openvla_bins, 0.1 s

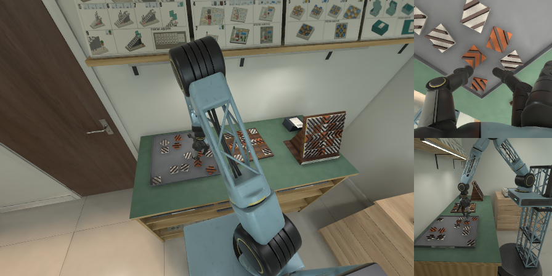R -39 118 1034, -1 68 73, 63 -56 53, 41, tips 0 -33 176, 30 125 157, 0 31 178, -30 125 157. Base. Head -14 47. Camera 919, 0 -68 -73

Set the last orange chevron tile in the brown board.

123 132 129 128 128 128 69 128 128 128 128 128 128 128 128 128 128 128 128 128 128 128 128 128
